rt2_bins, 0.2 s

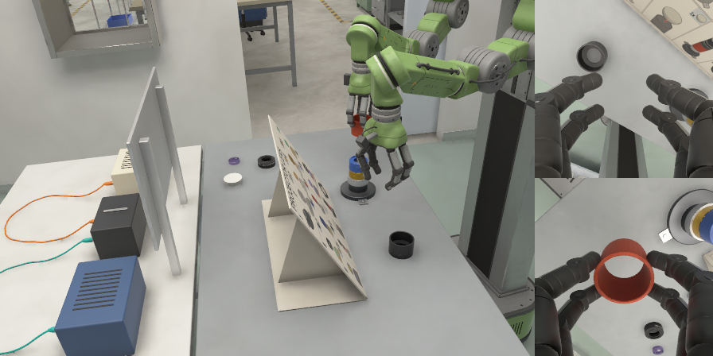R 440 0 1011, 0 -1 -100, 66 75 -1, 43, tips 19 -29 147, 18 30 146, -18 30 146, -18 -30 146. L 539 338 1033, -1 0 -100, 43 -90 0, 42, tips 18 29 147, 18 -29 147, -18 -29 146, -18 29 147. Base. Camera 982 1182 1625, -17 -83 -53, -96 25 -8

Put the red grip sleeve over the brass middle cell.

0 147 163 137 128 128 129 198 128 128 128 128 128 128 128 128 128 128 128 128 128 128 128 128 128 128 170 128 128 128 128 128 128 128 128 128 128 128 128 128 128 128
